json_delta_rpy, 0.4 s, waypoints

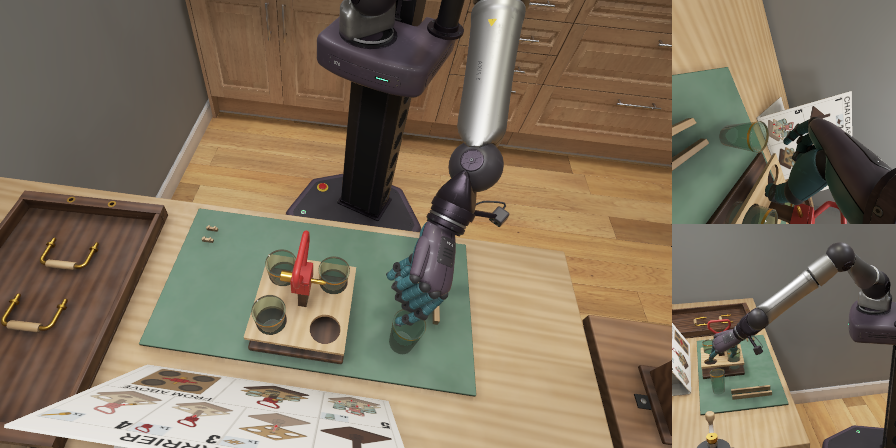R 619 337 139, 31 -48 -82, 83 55 0, 44, tips 15 6 125, 15 88 126, 6 43 74, -10 40 66, -21 39 59. Camera 955 375 734, -55 -26 -79, -48 88 5

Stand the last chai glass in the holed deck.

{"arm": {"position": {"x": 2.8, "y": 47.9, "z": -6.4}, "rotation": {"roll": -0.7, "pitch": -1.1, "yaw": -3.5}, "thumb": {"thumb_x": 0.1, "thumb_y": -0.3, "thumb_z": 0.0}, "index": {"index_x": 0.1, "index_y": 0.0, "index_z": -0.1}, "middle": {"middle_x": 0.0, "middle_y": 0.0, "middle_z": 0.1}, "little": {"little_x": -0.3, "little_y": 0.0, "little_z": -0.5}}}
